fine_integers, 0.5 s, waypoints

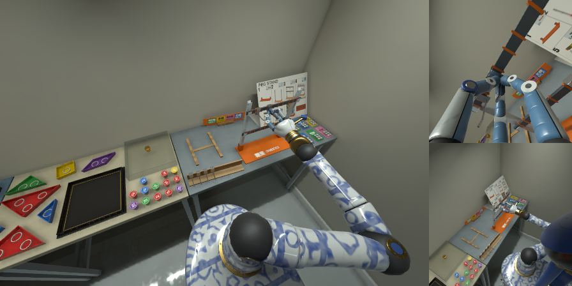R 476 -359 282, 100 0 9, 9 1 -100, 0, tips 0 -8 146, 7 4 146, -6 3 146. Base. Head -22 48. Camera 13 121 739, 62 -25 -74, -38 -93 0
47566,-35920,28178,-11379,11417,-12466,0,0,-837,14580,685,398,14601,-583,295,14611,0,0,0,-3845,8388

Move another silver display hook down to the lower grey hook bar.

47243,-35936,31066,-11377,11415,-12466,53,0,-232,14257,-161,-95,14095,267,-178,14047,-7,-1,1,-3841,8388
